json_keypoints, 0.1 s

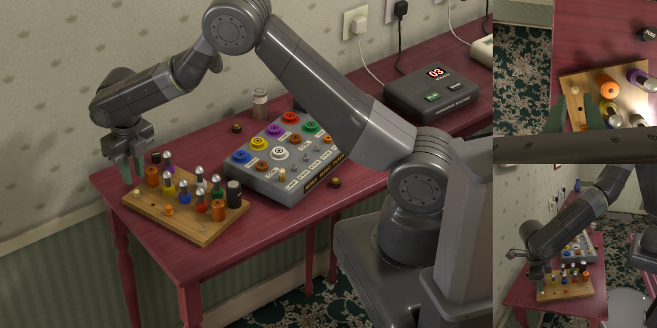R 454 485 879, 0 0 -100, 48 -88 0, 24. Camera -954 607 2025, 75 -20 -63, -28 -96 -3
{"arm": {"points": [454.1, 485.3, 999.3, 443.7, 504.6, 879.3, 464.8, 466.3, 879.3]}}

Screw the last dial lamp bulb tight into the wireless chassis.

{"arm": {"points": [454.0, 485.2, 998.7, 443.0, 504.2, 878.8, 464.9, 466.4, 878.7]}}
